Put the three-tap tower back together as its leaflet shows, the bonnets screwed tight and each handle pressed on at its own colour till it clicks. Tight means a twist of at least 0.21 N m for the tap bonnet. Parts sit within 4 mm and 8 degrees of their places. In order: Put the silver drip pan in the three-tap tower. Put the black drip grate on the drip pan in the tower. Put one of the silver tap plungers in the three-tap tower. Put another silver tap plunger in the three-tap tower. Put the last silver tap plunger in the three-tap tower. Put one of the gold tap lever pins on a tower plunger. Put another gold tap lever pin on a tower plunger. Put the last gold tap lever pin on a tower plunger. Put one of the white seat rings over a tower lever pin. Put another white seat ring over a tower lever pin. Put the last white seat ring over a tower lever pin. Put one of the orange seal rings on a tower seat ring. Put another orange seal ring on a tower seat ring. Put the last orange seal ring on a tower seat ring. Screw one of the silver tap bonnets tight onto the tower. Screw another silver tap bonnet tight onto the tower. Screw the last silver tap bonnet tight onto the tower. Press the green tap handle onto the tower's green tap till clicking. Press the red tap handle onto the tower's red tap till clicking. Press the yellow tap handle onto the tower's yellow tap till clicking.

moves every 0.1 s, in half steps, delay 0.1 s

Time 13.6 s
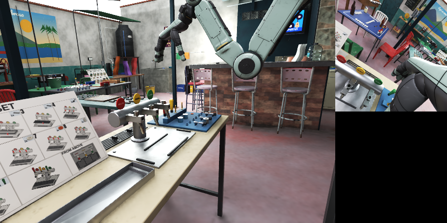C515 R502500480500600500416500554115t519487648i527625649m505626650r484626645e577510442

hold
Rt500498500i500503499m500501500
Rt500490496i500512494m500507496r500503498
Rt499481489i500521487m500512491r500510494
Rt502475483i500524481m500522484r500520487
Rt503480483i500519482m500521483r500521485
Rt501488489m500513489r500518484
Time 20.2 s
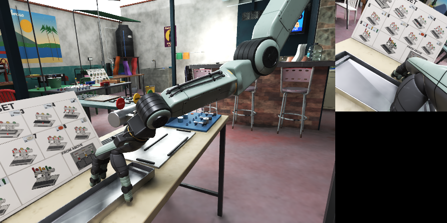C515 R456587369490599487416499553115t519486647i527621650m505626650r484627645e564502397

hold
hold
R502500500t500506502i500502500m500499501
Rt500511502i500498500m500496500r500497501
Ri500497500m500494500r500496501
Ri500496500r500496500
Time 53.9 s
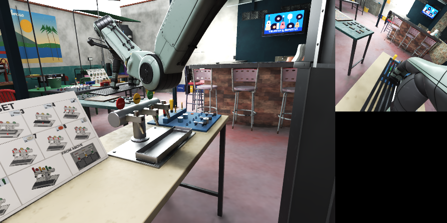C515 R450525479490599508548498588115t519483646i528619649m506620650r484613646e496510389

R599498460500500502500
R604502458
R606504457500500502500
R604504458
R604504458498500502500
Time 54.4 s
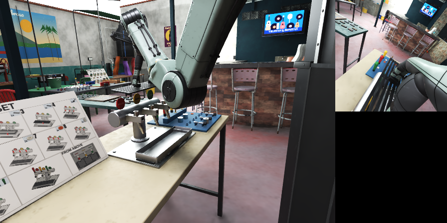C515 R477523468487599509548498588115t519483646i528619649m506620650r484613646e512522379

R604504458
R604506458500500500500
R597512460500500502500
R583522462500500502500
R555542468
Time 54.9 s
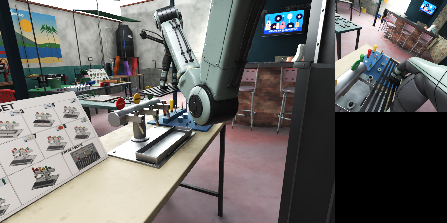C515 R505525457484598510548499588115t519483646i528619649m506620650r484613646e528529366

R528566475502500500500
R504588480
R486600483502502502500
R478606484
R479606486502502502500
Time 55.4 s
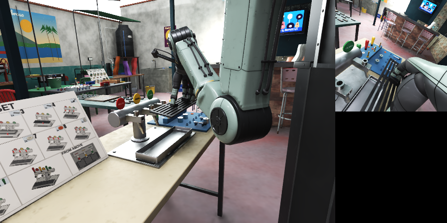C515 R511544450483598511548499588115t519483646i527619649m506620650r484613646e537532346

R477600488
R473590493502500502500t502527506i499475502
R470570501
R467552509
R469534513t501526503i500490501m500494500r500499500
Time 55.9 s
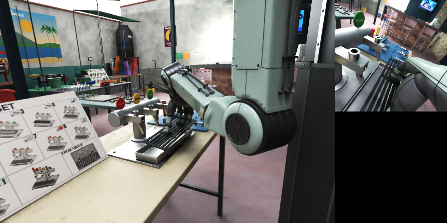C515 R504570448482598512548498588101t519493649i527609651m505617650r484613646e540532337

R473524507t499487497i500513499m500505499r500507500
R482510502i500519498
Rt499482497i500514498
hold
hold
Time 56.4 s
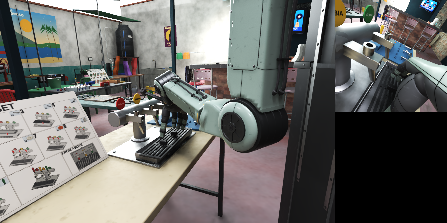C515 R499575450482598512548498588106t519495649i527620650m505619650r484620646e539532340

hold
R500500496500500498500t500499500i500501500m500501500r500502500
R499498494500498496500t500495499i500504500m500505500r500506500
R497498492498496496500t500492497i500507498m500508499r500508499
R497500490498496496500t500489495i500509496m500510497r500510496
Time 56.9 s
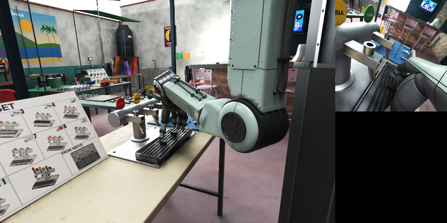C515 R499575450483598512548498588112t519490648i527622650m505622650r484622646e539532340

R497498490498498496500t500490495i500510495m500511495r500510494
R497498488498498496500t500491495i500509495m500509495r500509495
R497498488498496496500
R497498488497496494500
R497500490497496494500
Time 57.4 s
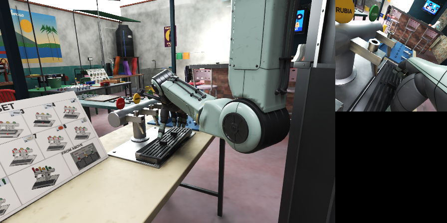C515 R498575447486599509545498589115t519476642i527635643m505636644r484637639e540532339

R497502492t500500499
R499508494498498498500
R499512494
R500514496500500498500
R500516500
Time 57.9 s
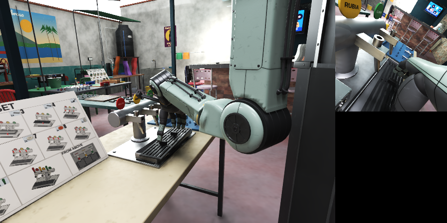C515 R498576445489599507542498590115t519476641i527636643m505637643r484637639e540532339

R500516500
R500512500
R500506500
hold
hold
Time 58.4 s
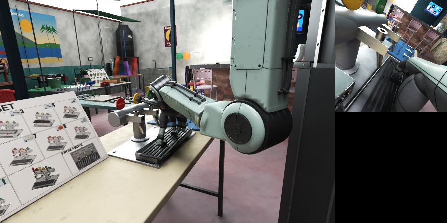C515 R498579445490599507543497590115t519476641i527636643m505637643r484637639e540532338

Rt500504502i500496502m500496502r500495503
Rt500508504i500492504m500492504r500492505
Rt500510506i500490506m500490506r500489505
Rt500509505i500489505m500489504r500489503
Rt500509504i500493503m500490502r500495501
Rt500501501i500499501m500501500r500497501
